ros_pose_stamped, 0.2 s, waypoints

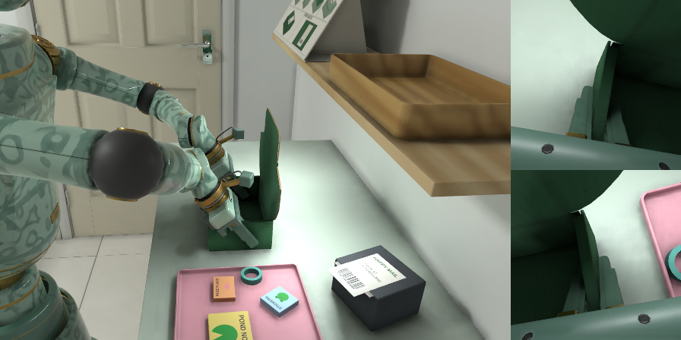R 583 -116 828, 60 -2 -80, -3 -100 1, 9. L 589 94 827, 59 -2 -80, -2 -100 1, 9. Base. Camera 467 -878 1366, 14 89 -43, 99 -14 3
right_pose: {position: {x: 0.5834, y: -0.1161, z: 0.8284}, orientation: {x: 0.948, y: -0.013, z: 0.319, w: 0.008}}
right_gripper: {position: 0.0090}
left_pose: {position: {x: 0.5895, y: 0.0941, z: 0.8271}, orientation: {x: 0.950, y: -0.010, z: 0.313, w: 0.007}}
left_gripper: {position: 0.0089}
base: {forward: 0.0000, left: 0.0000, turn_left: 0.000}

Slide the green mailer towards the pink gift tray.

right_pose: {position: {x: 0.5910, y: -0.1062, z: 0.8259}, orientation: {x: 0.948, y: -0.002, z: 0.319, w: 0.005}}
right_gripper: {position: 0.0000}
left_pose: {position: {x: 0.5914, y: 0.1040, z: 0.8256}, orientation: {x: 0.949, y: 0.002, z: 0.315, w: 0.000}}
left_gripper: {position: 0.0000}
base: {forward: 0.0000, left: -0.0001, turn_left: -0.001}
